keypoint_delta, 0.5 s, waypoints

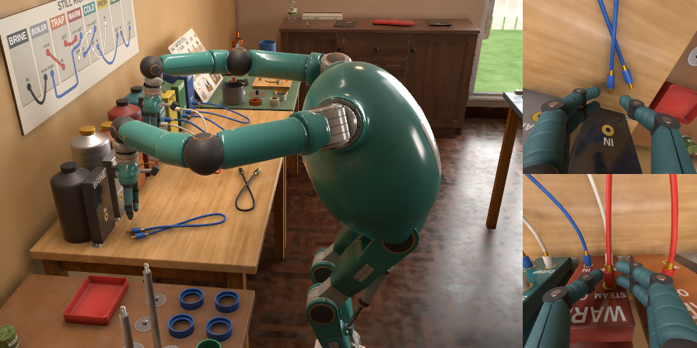R -369 680 1626, -7 100 -1, -11 -2 -99, 17, tips 0 -18 145, 12 16 146, -12 17 146. L -375 748 1263, -5 100 -6, 15 -5 -99, 26, tips 0 22 145, 12 -21 146, -12 -21 146. Base. Camera 821, -1 45 89, 100 2 0

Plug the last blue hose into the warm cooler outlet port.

R500500499501500511498500491t500495501i500506501m500505500 L505505501501500494500501503t500501500i500500500m500500500 B499501500
